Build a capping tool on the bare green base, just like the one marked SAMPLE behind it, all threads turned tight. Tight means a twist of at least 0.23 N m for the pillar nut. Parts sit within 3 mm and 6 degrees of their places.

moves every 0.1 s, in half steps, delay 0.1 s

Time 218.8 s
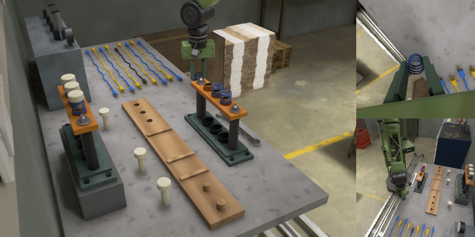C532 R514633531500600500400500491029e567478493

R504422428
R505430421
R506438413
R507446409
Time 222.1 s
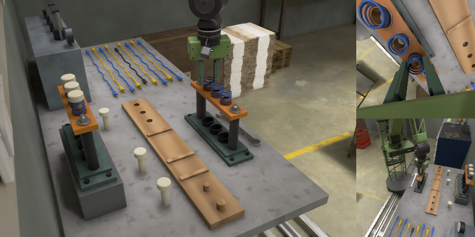C532 R518612471500600500400500491029e578451450

R500502500500500500509
hold
hold
R500496500
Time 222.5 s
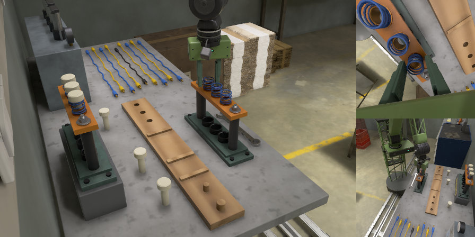C532 R518612471500600500400500491039e577452450

R500480500
R497462500500500500508
R489450500
R470448503
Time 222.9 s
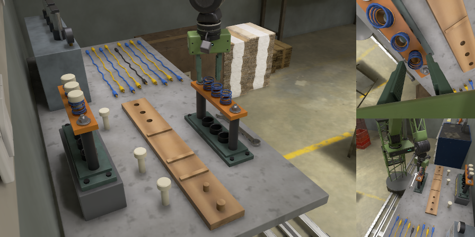C532 R518607471500600500400500491047e580450449

R442462504
R415484507
R400508509
R397520509
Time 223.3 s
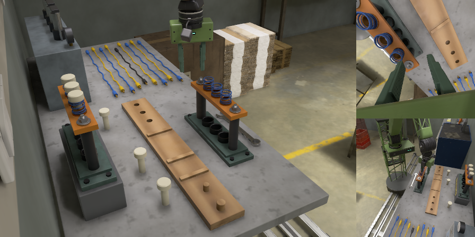C532 R504600472500600500400500491047e579450448

R397526509
R396530507
R397530509
R397532509
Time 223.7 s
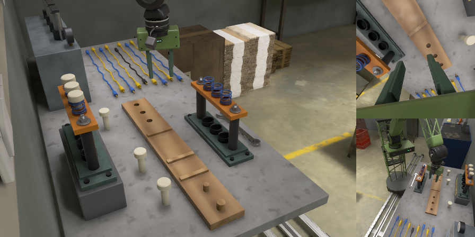C532 R481606474501600500400501491047e564462449

R397532509
R397532509
R398536507
R401542507
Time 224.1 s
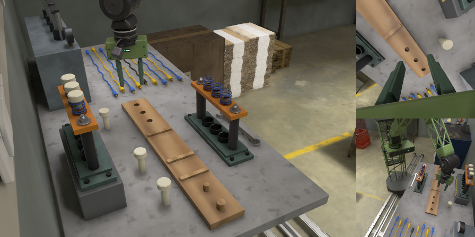C532 R459612475501600500400501491047e549476451

R408548508
R420554508
R441558505
R462556503
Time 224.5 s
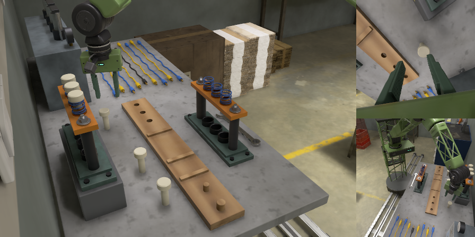C532 R441623477501600500400501491047e535494452

R485544502
R494530500
R500514500
hold
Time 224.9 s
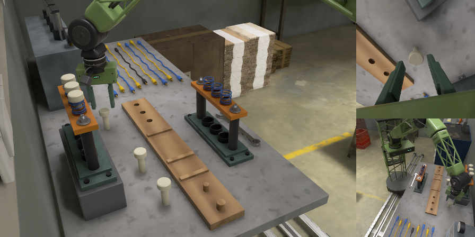C532 R437631477500600500400500491047e529503453

hold
hold
R500502500
R500506500
R500510500
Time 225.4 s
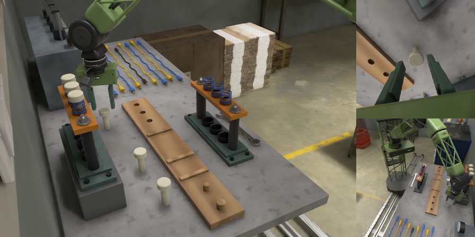C532 R437632477500600500400500491047e529503453

R500512500
R499510501
R499510501
R499512499
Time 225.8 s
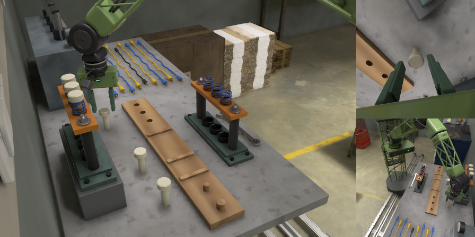C532 R437634477500600500400500491047e529504453

R499512499
R500510500
R500510500500500500477
R500508500
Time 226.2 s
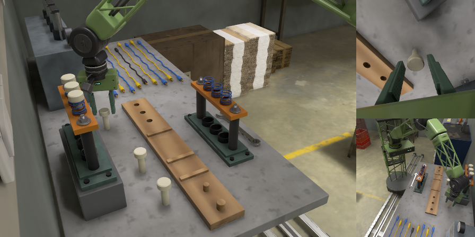C532 R437637477500600500400500491047e528505454

hold
hold
hold
hold
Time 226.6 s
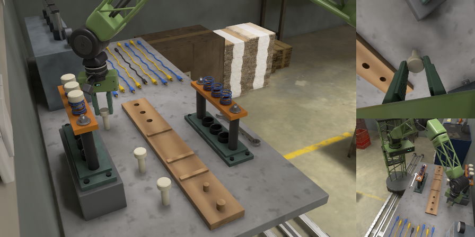C532 R437637477500600500400500491031e527506454

hold
R500482500500500500490
R506462500
R523438499
R541424497
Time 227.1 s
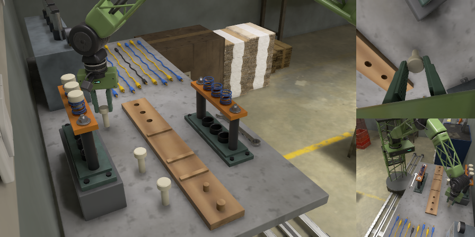C532 R437635477500600500400500491031e529504453

R562424494
R579432494
R587440493
R590444493
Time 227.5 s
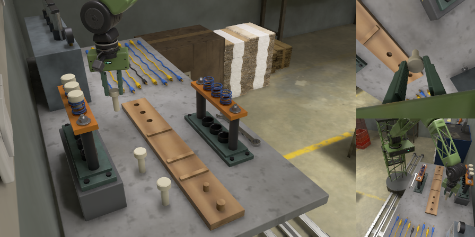C532 R450618476500600500400500491031e540487452

R593448493
R596452493
R596452493
R594452492
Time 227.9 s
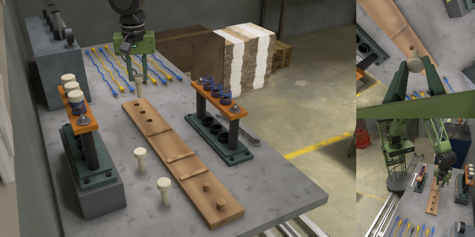C532 R467608475499600500400499491031e555469450

R594452492
R596452493
R596452493
R594454492
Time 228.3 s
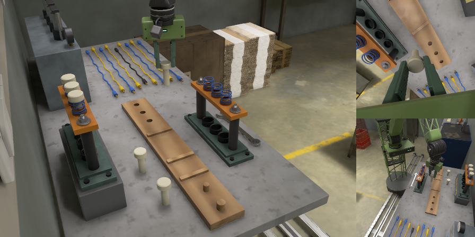C532 R490597473499600500400499491031e572455448

R594460492
R590470493
R575486495
R555504496
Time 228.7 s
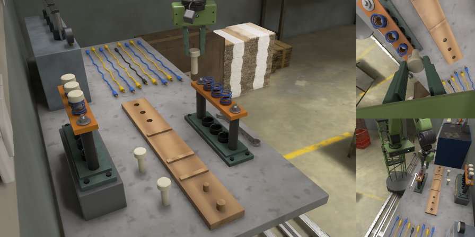C532 R510588472499600500400499491031e589444445

R530518497
R511522500
R501516499
hold
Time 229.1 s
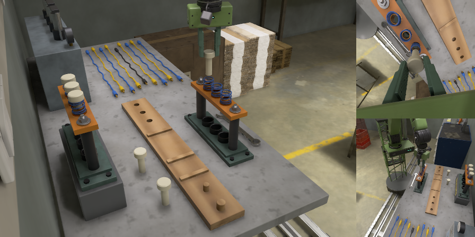C532 R518591471500600500400500491031e592442445

R500500500
hold
R499502501
R500514500
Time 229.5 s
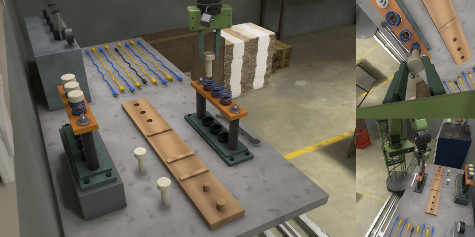C532 R518591471500600500400500491031e591442445

R497526500
R497528500
R500524500
R500524500
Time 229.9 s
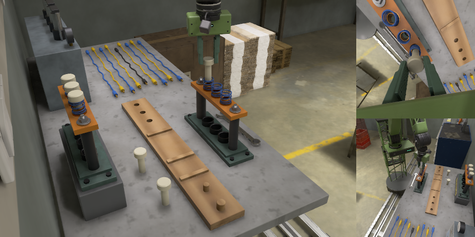C532 R518596471500600500400500491031e588444446

R500528500
R500536500
R500540500
R500532500
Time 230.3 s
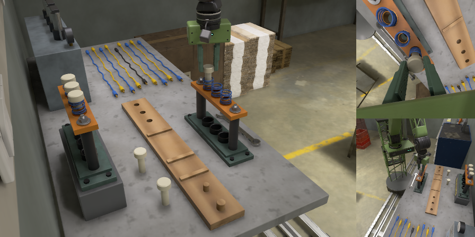C532 R518602471500600500400500491031e584447448

R500518500
R500506500
R500502500
hold
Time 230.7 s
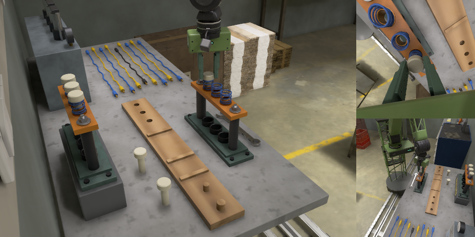C532 R518607471500600500400500491031e581449449

hold
R500500500500500500510
R500500500500500500509
hold
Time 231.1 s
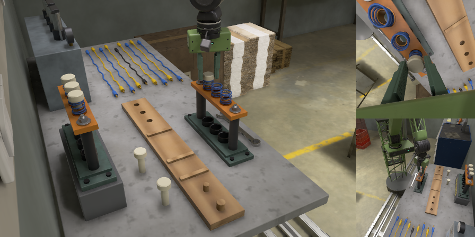C532 R518607471500600500400500491039e581449449

hold
R500496500500500500507
R500480500
R500464500
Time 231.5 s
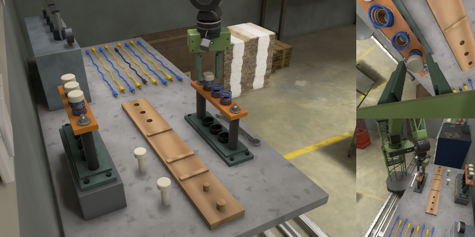C532 R518606471500600500400500491046e581449449

R500454500
R500458500
R500474500
hold
